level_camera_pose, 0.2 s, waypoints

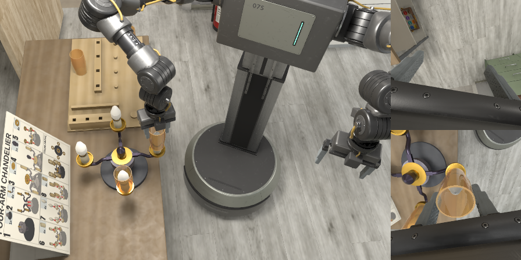R -55 1120 688, 0 100 0, 93 0 36, 56. L 449 925 479, 0 100 0, 94 0 -34, 110. Base. Camera 1369, 5 85 53, 100 -6 0
R486780422500600500593500536056 L612731370500600500594500466110 B500500500

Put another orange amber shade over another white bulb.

R486786422500600500593500536050
